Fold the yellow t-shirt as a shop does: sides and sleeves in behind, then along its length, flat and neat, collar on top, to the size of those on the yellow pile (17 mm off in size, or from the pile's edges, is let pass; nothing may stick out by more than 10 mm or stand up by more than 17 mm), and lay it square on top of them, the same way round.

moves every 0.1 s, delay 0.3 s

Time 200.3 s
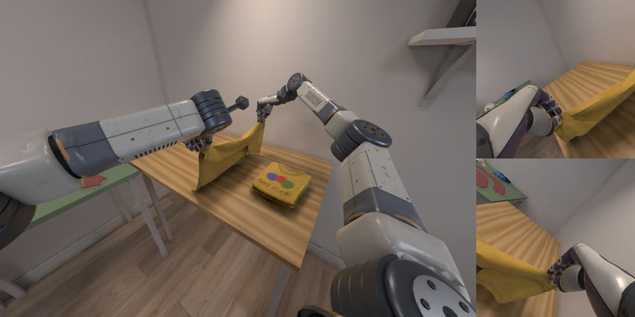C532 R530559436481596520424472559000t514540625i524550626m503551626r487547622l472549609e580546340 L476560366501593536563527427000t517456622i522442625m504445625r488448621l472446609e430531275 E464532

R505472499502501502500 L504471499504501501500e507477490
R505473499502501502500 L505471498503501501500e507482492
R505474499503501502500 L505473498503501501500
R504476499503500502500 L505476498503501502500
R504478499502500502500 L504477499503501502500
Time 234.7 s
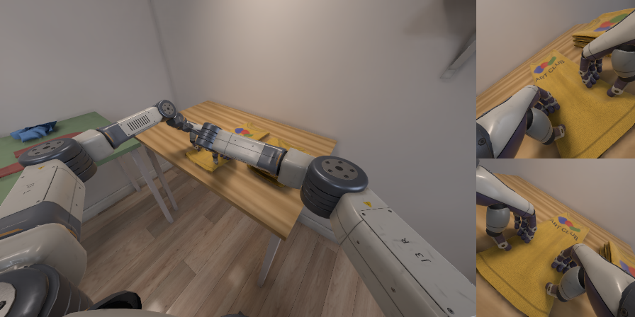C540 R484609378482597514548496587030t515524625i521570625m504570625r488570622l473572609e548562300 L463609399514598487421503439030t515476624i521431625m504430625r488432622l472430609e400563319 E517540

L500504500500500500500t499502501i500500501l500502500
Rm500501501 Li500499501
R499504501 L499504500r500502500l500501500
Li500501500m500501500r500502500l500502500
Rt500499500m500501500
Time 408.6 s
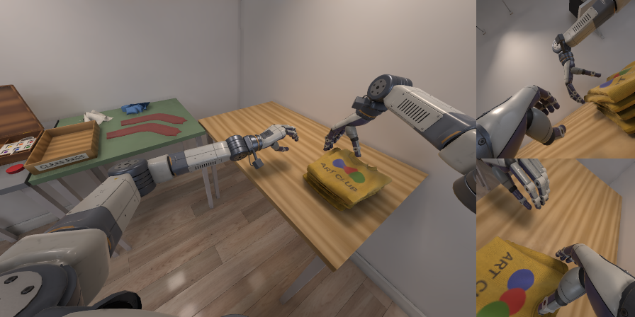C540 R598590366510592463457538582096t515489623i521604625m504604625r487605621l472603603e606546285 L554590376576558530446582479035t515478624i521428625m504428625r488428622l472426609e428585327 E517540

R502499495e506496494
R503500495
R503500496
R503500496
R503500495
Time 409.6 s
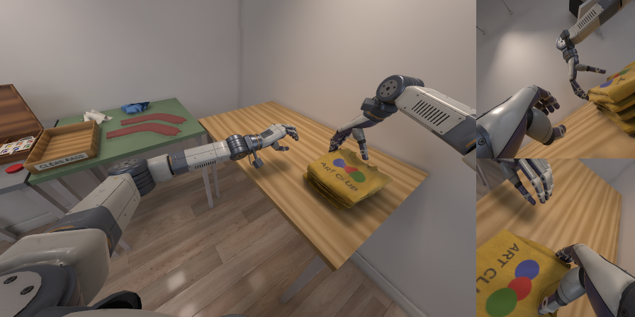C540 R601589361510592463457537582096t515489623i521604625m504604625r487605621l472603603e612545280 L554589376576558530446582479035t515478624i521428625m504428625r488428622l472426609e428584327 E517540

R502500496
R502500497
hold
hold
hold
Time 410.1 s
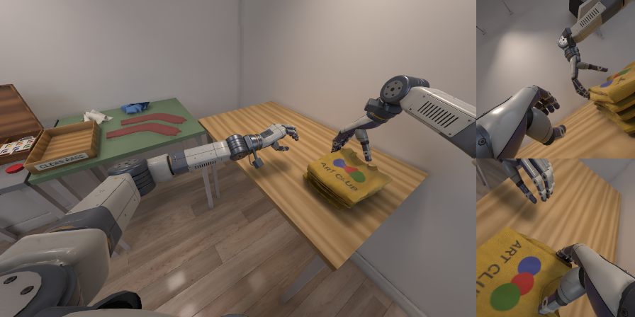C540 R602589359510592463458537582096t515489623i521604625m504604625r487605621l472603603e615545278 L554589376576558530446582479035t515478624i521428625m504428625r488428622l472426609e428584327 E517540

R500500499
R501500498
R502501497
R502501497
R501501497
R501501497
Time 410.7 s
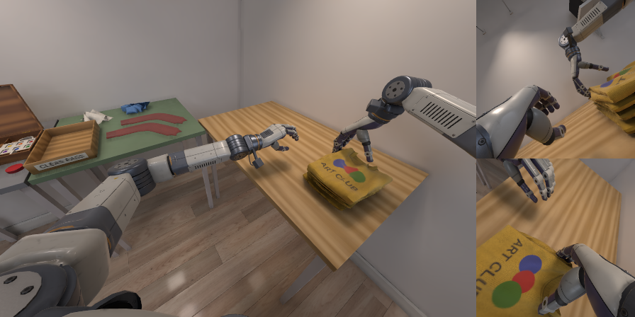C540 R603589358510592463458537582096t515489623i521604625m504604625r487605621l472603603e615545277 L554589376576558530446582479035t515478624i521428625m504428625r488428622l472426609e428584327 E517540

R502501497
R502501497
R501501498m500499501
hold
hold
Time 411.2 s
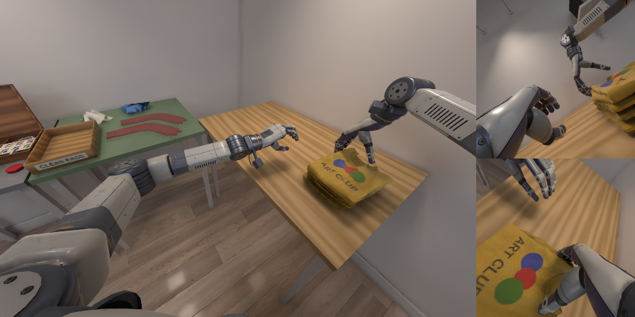C540 R604589357509592463458537583096t515489623i521604625m504605625r487605621l472603603e617545275 L554589376576558530446582479035t515478624i521428625m504428625r488428622l472426609e428584327 E517540

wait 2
L497500495
L493500490
L489501485500499501500
L488500483
L489501480499499502500
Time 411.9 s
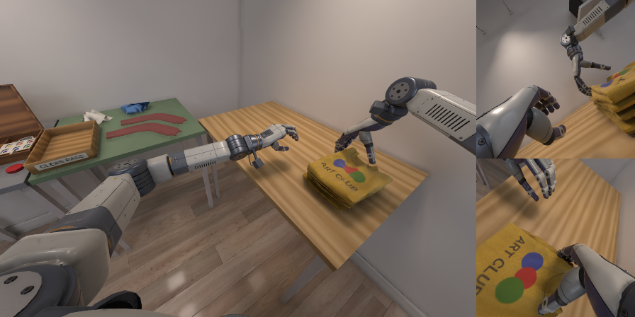C540 R604589357509593463457537583096t515489623i521604625m504605625r487605621l472603603e617545275 L553589375576558530446582479035t515478624i521428625m504428625r488428622l472426609e428585326 E517540

L489500477
Rm500498500 L491500476499500502500
L494500475499500502500
L498501474498499502500
L501501473498499502500
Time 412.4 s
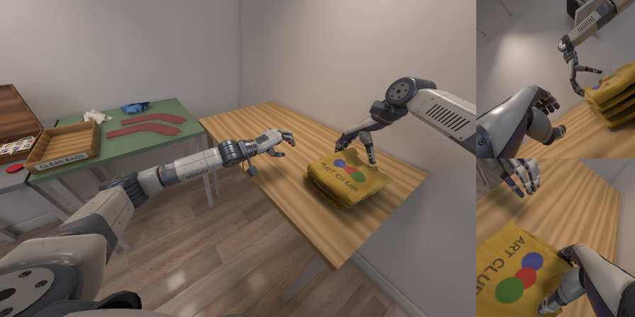C540 R604589357509593463457537583096t515489623i521604625m504605625r487605621l472603603e617545275 L547589366574560531445580478035t515478624i521428625m504428625r488428622l472426609e421593321 E517540

L505502471498500503500
L507503469498500503500
L510504467498500503500
Rm499500500 L512505467498500503500
L513505468498500503500
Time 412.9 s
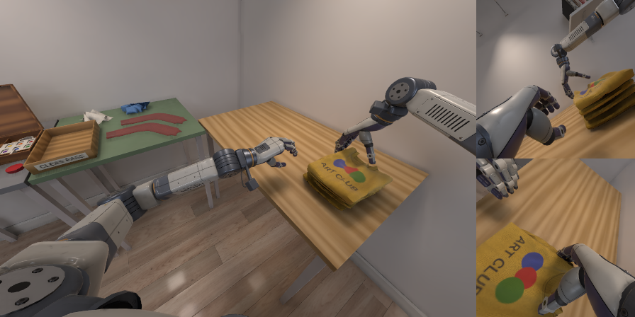C540 R604589356509593463457537583096t515489623i521604625m504604625r487605621l472603603e618545275 L546590352571564529442577475035t515478624i521428625m504428625r488428622l472426609e421602315 E517540

L515506469498500503500
L516506471498500503500
L517506473498500503500
Rm500500501 L517506476498500503500
L517505478498499502500e523509495
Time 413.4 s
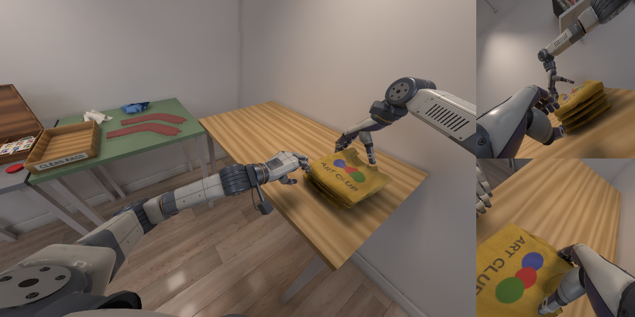C540 R604589356509592463457537582096t515489623i521604625m504604625r487605621l472603603e618545275 L552592334568568527438573472035t515478624i521428625m504428625r488428622l472426609e429612311 E517540

L517505480499499502500
L517506481499499502500
L516506484
L515506486499500501500
Rm500500499 L513504489499500501500
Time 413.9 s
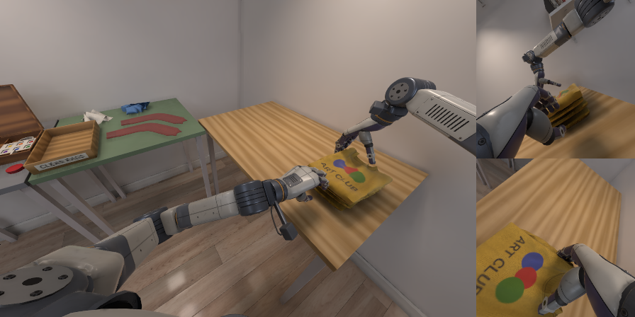C540 R604589356509593463457537582096t515489623i521604625m504604626r487605621l472603603e618545275 L561596322564572526435569469035t515478624i521428625m504428625r488428622l472426609e441618308 E517540

L511503491
L506502495
Rm500501500
hold
hold
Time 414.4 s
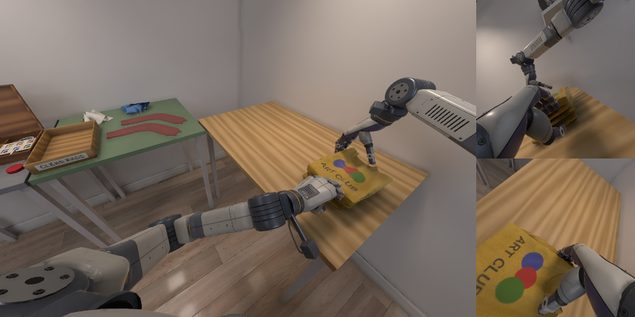C540 R604589356509592463457537582096t515489623i521604625m504604625r487605621l472603603e618545275 L568598314563574525434567467035t515478624i521428625m504428625r488428622l472426609e451622304 E517540

L502500501
L503501502
L504500502500500501500
Rm500500501 L504500502
L504500502
L503500502
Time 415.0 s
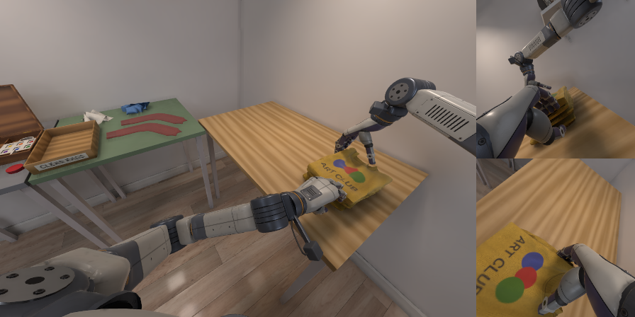C540 R604589356509592463457537582096t515489623i521604625m504604625r487605621l472603603e617545275 L569599315563574525434567467035t515478624i521428625m504428625r488428622l472426609e451622304 E517540

Rm500501500 L503500502
L504500502
L504500502
L503500502
L503500503499499500500
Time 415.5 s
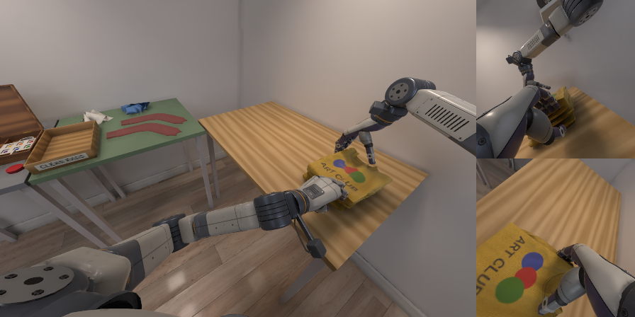C540 R604589356509593463457537583096t515489623i521604625m504604626r487605621l472603603e618545275 L571599315562574525433567467035t515478624i521428625m504428625r488428622l472426609e453621305 E517540

L504500503
L504500502500500500500
L503500502
hold
L501501501
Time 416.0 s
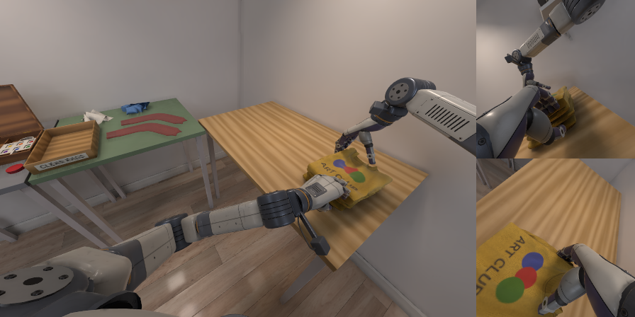C540 R604589356509593463458537583096t515489623i521604625m504604625r487605621l472603603e618545275 L573598317562575525433566466035t515478624i521428625m504428625r488428622l472426609e455621305 E517540

Li500501500
hold
Lm500501501
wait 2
Li501500500
Lt500498500i501503500m500503500r500503500l500503500
L500500500t500495500i500505500m500506500r500506500l500505500
L498499499i500505500m500506500l500505500
L497498498t500496500i500505500m500506500r500506500l500505500
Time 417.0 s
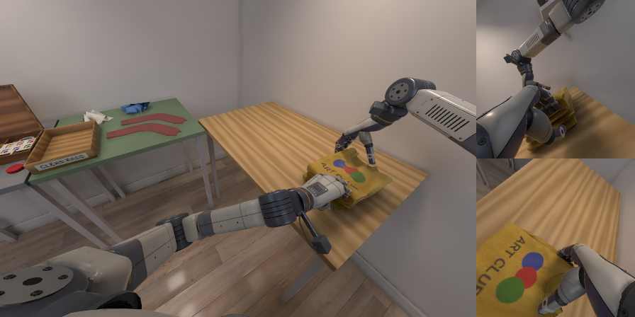C540 R604589356509593463458537583096t515489623i521604625m504604625r487605621l472603603e618545275 L573598317562574525433567467033t515478624i521429625m504430626r488428622l472426609e456621305 E517540

L496498498t500496500i500505500m500506500r500506500l500505500
L496496498t500496500i500505500m500506500r500506500l500505500
L496495498t500496500i500505500m500506500r500506500l500505500
Rm500501499 L497494499t500496500i500505500m500506500r500506500l500505500
L499493500t500496500i500506500m500506500r500506499l500505500
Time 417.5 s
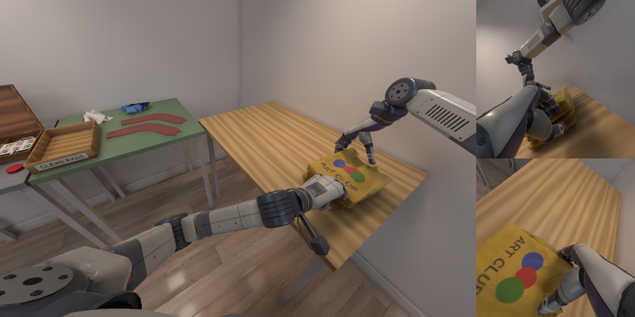C540 R604589356509593463457537583096t515489623i521604625m504604625r487605621l472603603e618545275 L572598316562574525433567467018t515471624i521438626m504439626r488438622l472434609e455621305 E517540

L501489501499500501500t500496500i500506500m500506499r500506499l500505500
L503484503499500503500t500496500i500506499r500505500l500505500
L505481505498500504500t500495500i500505500l501505500
L507480506498500505500t500495500
Rm500501501 L508482506497500505500t500495500
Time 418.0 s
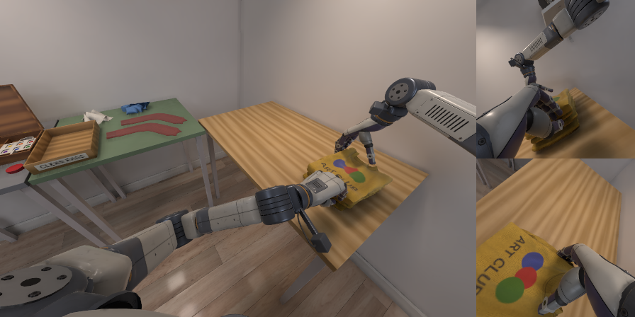C540 R604589356509592463458537582096t515489623i521604625m504604625r487605621l472603603e618545275 L571593316561575525433566466003t515465624i521446626m504449625r488447621l472442609e456619307 E517540

L509486507497500506500t500495500l500501500e516478516
L511492508497500506500t500496499i499502499m500501500
L512496509497500507500t501493497i499504498
L513499509496500507500t500497499i500502499
L515499510496500507500t501496499
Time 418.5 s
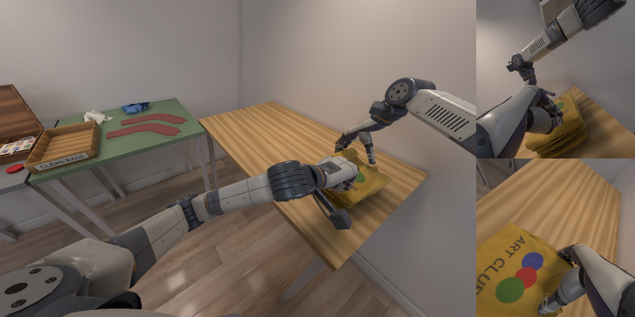C540 R604589356509592463458537583096t515489623i521604625m504605625r487605621l472603603e617545275 L575585319554582521427557463000t515460625i521449626m504450625r488449622l473447609e465609315 E517540

L517500511497499508500
Rm499501500 L518501512497499509500t501496499i500499500
L518502511496499508500e519477507
L518502511496499508500t501497499e516472509
Rm500501500 L517502511497499508500e512469510
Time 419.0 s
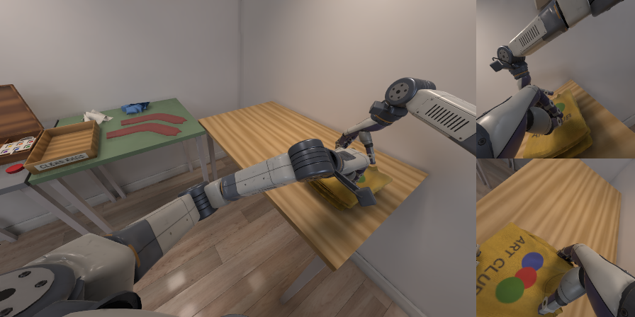C540 R604589356509592463458537583096t515489623i521604625m504604625r487605621l472603603e618545275 L582585324541590516420544460000t514461625i521452625m504451625r488449622l473447609e474600319 E517540

L516503510497499507500e510469509
L514503509497499506500e509475506
L512502508498500505500t501496499e509480503
L508501505499500503500e506487502
hold
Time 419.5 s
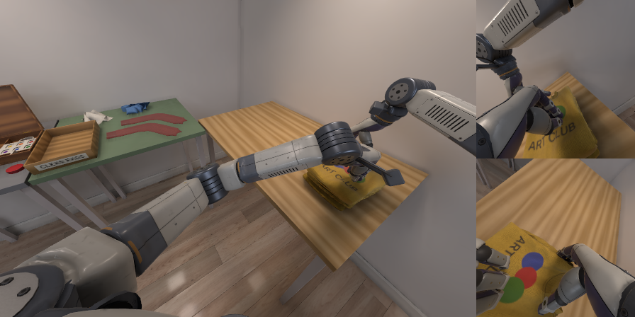C540 R604589356509593463457537583096t515489623i521604625m504604625r487605621l472603603e617545275 L591586329528596510415529456000t514461625i521452625m504451625r488449622l473447609e482586323 E517540

hold
hold
hold
hold
hold
L500502501i500498500
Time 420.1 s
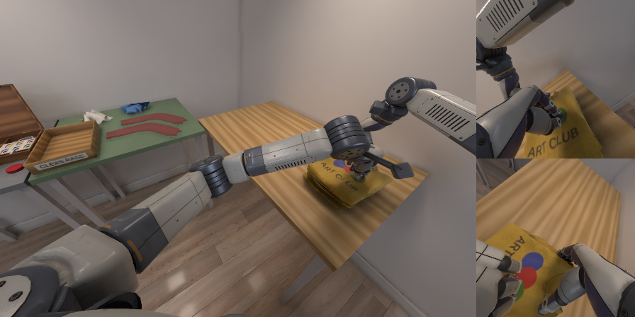C540 R604589356509593463457537583096t515489623i521604625m504604625r487605621l472603603e618545275 L593586331524597509414526455000t514461625i521452625m504451625r488449622l473447609e485579324 E517540

L500504501e497497502
L500506500e496495503
L500506500e495496503
L500505500t500496498e496496503
L500505500e496493504
L500506500t501493497i500504498m500502499r500504500l500504500e497495503
L500506501t502486496i500508497m500504499e496495503
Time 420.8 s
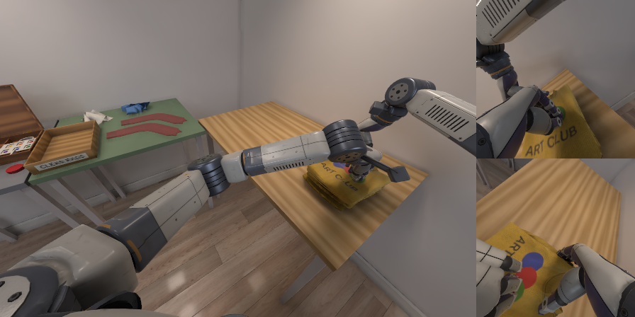C540 R604589356509592463457537583096t515489623i521604625m504604625r487605621l472603603e618545275 L593589331524597509414526455000t514461625i521451625m504451625r488449622l473447609e483579325 E517540

L500506501t503482494i499510496m500505498e497497502
L500506500e498499501
L500506500
L500506500t503484494
L500506500
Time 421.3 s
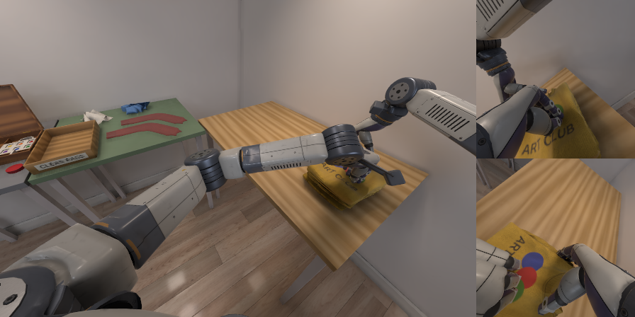C540 R604589356509593463457537583096t515489623i521604625m504604625r487605621l472603603e618545275 L593591331524597509414526455000t514459624i522453624m504452625r488453622l472451609e482576326 E517540

L500507500
R500500500500500500500 L500500501t504485494
hold
Rm500501499
hold
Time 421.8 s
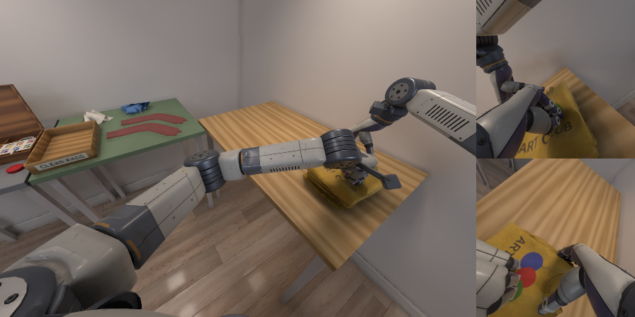C540 R604589356509593463458537583096t515489623i521604625m504604625r487605621l472603603e618545275 L593594331525597509414526455000t513457623i522453625m503453624r488453622l472451609e481577326 E517540

hold
hold
Rm500499500 L501501501
Rm500499501 L502501501
L503501502
L503501502
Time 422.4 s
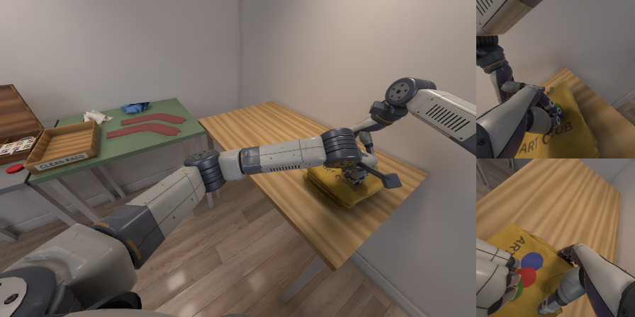C540 R604589356509593463457537583096t515489623i521604625m504605625r487605621l472603603e618545275 L593593331524597509414526455000t513457623i522453625m503453625r488453622l472451609e481576326 E517540

L503501501e499496501
L503501501e499493502
L503501502e499492502
L503501502e499492502
L503501502
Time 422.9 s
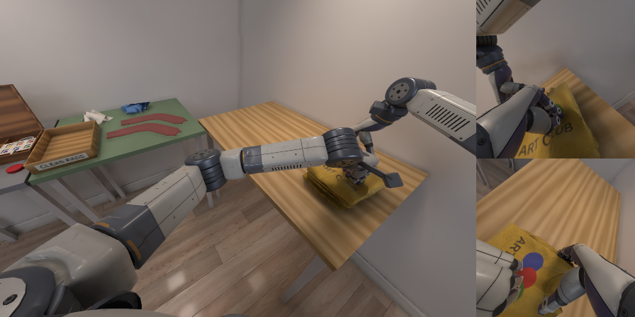C540 R604589356509593463458537583096t515489623i521604625m504604625r487605621l472603603e618545275 L594593332524597509414526455000t513457623i522453625m503453625r488453622l472451609e482576326 E517540

Rm501500500 L502501502
L502501501
L503501502e500494501
L503501502e500490502
L503501502e498490502
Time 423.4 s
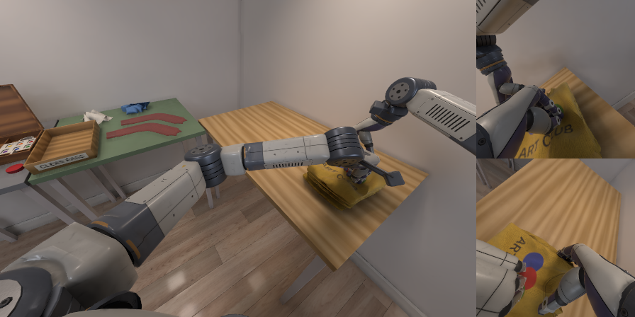C540 R604589356509593463458537583096t515489623i521604625m504604625r487605621l472603603e618545275 L595593332524597509414526455000t513457623i522453625m503453625r488453622l472451609e482572327 E517540

hold
hold
hold
R500499502m499500500
R499497503 L501501501
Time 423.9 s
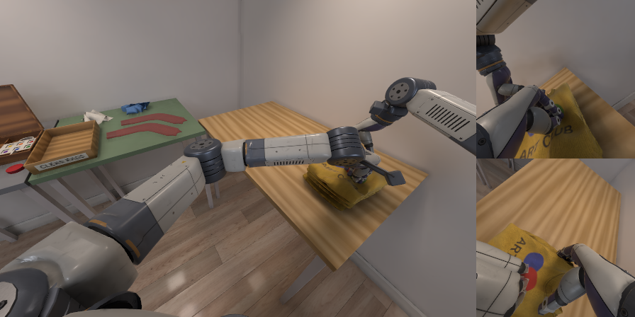C540 R604589356509593463458537583096t515489623i521604625m504604625r487605621l472603603e618545275 L596593333524597509414526455000t513457623i522453625m503453625r488454622l472451609e482569328 E517540

R498496504
R497497504
R497498505 L501501501
R498499506 L502501501
R497499506
R497498505
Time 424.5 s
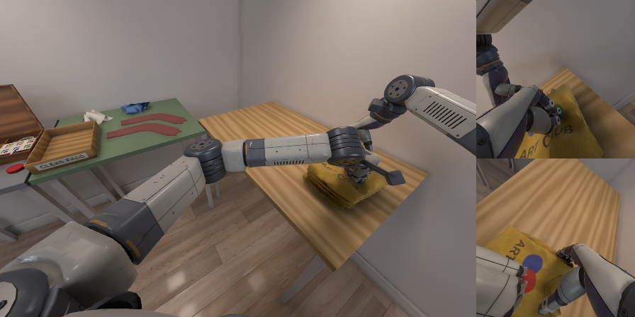C540 R603588358509593463457537583096t515489623i521604625m504604625r487605621l472603603e616545276 L596593333524597509414525455000t513457623i522453625m503453625r488454622l472451609e482569328 E517540

R497498505
R498497505 L501501501
R498497504 Le499496501
R498496504
R498496504 L501501501e500494501
